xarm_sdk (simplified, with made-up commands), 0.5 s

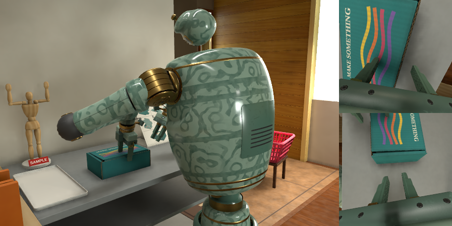R 474 -27 835, 13 53 -84, 98 8 20, 30. L 431 176 808, 25 -2 -97, -97 2 -25, 75. Base. Camera -623 766 1209, 77 -62 -18, -63 -78 -2
right.set_servo_cartesian([474.3, -27.3, 835.5, 166.6, -30.4, 101.4])
right.set_gripper_position(230)
left.set_servo_cartesian([431.3, 175.8, 808.4, -165.6, -0.6, -91.4])
left.set_gripper_position(577)
base.move(0.0, 0.0, 0.0)

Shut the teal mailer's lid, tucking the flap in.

right.set_servo_cartesian([468.9, -52.1, 837.7, 158.0, -28.8, 108.1])
left.set_servo_cartesian([432.0, 175.6, 804.0, -165.7, -0.5, -91.3])
left.set_gripper_position(576)
base.move(0.2, 0.0, 0.0)
